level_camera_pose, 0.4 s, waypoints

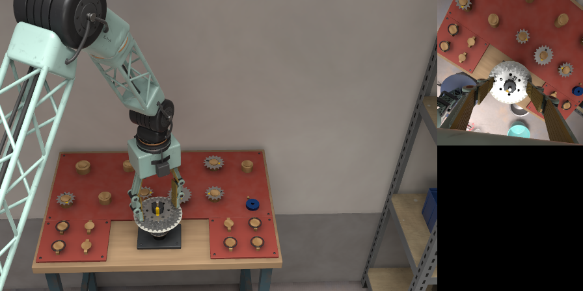R -140 1212 1136, 0 100 0, 88 0 48, 99. Base. Camera 1343, 2 65 76, 100 -3 0
R465803534500600500588500548099 B500500500

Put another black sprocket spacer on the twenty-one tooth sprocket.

R465800534500600500588500548103
